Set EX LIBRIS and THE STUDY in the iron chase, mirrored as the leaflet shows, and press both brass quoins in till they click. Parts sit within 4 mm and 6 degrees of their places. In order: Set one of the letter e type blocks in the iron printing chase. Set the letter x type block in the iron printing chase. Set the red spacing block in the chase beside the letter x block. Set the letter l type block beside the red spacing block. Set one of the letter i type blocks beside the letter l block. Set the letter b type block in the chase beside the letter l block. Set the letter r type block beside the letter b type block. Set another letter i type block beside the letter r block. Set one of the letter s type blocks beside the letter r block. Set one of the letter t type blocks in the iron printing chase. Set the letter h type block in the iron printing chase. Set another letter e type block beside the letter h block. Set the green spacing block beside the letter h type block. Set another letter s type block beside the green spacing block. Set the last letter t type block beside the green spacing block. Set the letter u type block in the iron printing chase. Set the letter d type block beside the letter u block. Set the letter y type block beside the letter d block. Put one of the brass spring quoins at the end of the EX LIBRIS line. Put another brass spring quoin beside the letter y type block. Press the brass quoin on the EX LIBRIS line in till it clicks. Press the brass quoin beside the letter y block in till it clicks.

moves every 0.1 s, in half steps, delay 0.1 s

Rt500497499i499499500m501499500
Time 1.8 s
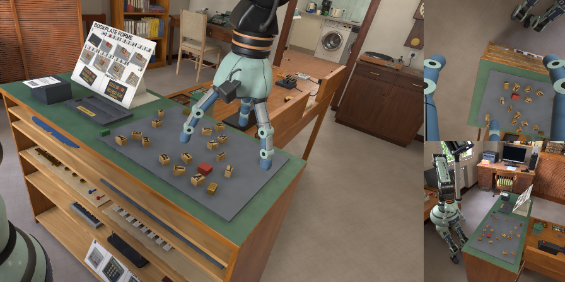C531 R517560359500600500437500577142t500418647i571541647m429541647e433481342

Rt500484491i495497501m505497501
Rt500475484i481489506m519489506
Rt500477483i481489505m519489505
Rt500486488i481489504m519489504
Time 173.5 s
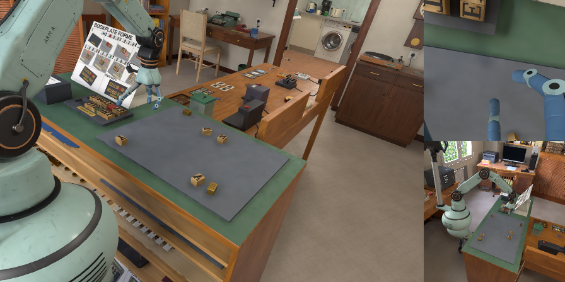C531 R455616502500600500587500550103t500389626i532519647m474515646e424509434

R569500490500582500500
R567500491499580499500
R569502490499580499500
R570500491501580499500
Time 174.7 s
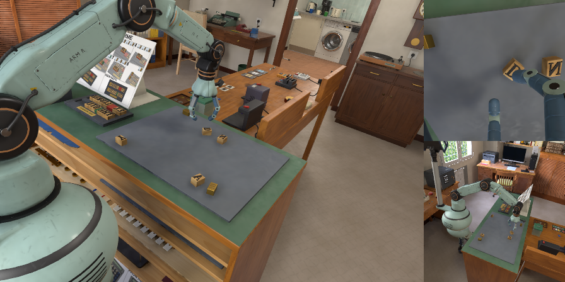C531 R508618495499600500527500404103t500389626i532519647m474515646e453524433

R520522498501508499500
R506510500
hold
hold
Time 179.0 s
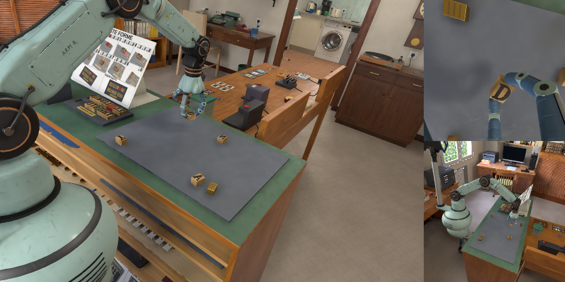C531 R491616498501600501566500425093t500389626i524512647m478513647e445518433

R417500512500420497500
R423498513501420499500
R426498513500420500500
R426500513499420499500
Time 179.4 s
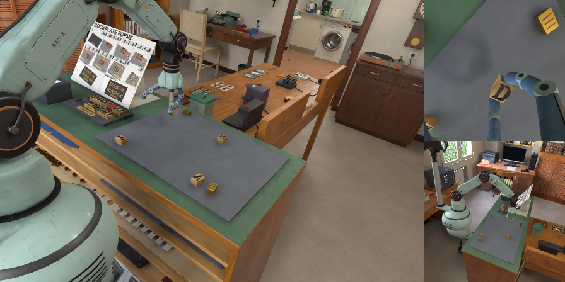C531 R472616501502600502598499478093t500389626i524512647m478513647e434512433

R427500511500418497500
R427500511499418496500
R430500512499418496500
R430500512499420496500
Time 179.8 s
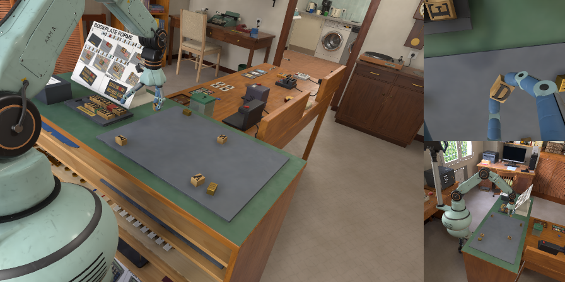C531 R456616503503600503592495539093t500389626i524512647m478513647e425509433

R430500512499420496500
R430500512497418497500
R429500510497420497500
R427498511499420496500
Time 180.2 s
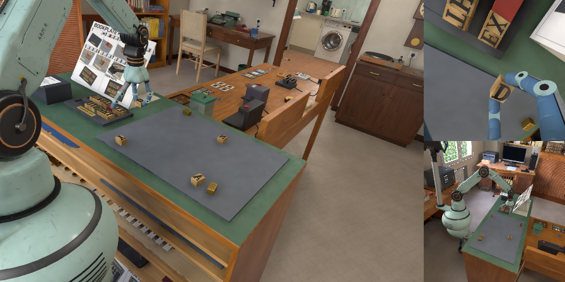C531 R441616506504600505551494586093t500389626i524512647m478513647e417507433

R426498513499420496500
R423500513497420497500
R420502512498420494500
R416500514498418494500
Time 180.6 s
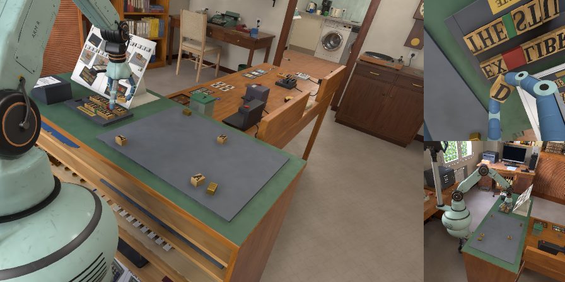C531 R424616509505600506491495599093t500389626i524512647m478513647e409507433

R410500516498420494500
R403500517498422494500
R399506515498426494500
R401514516498436494500
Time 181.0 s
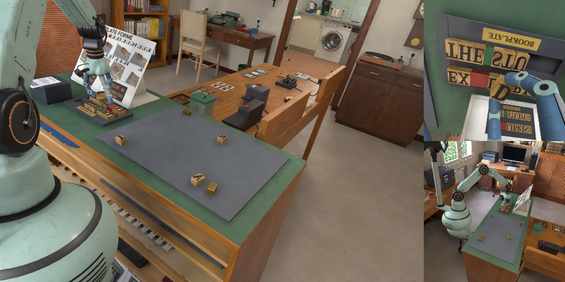C531 R403616512506600507436498576093t500389626i524512647m478513647e400508434

R433524512499462499500
R467526505500486500500
R490518501
hold
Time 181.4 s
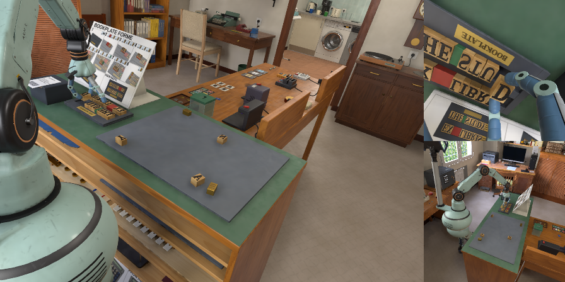C531 R391621514506600507419501558093t500389626i524512647m478513647e393512436

hold
hold
R501512499
R501522499500502500500
R501524499
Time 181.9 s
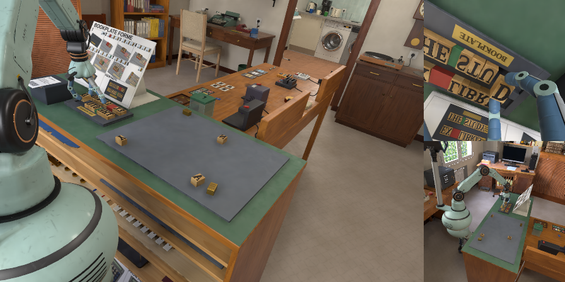C531 R391622514506600508419500559093t500389626i524512647m478513647e393513437

R500520500
R497514497
R497506497499500501500
R503504500491500505500
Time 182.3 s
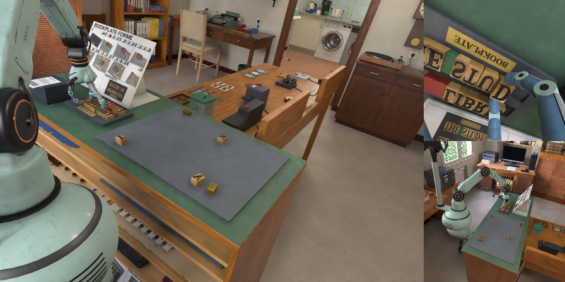C531 R391627514506600507420500560093t500389626i524512647m478513647e392514438

R505506503485500510500
R507506502485500510500
R506504500493500507500
R503502500497500503500
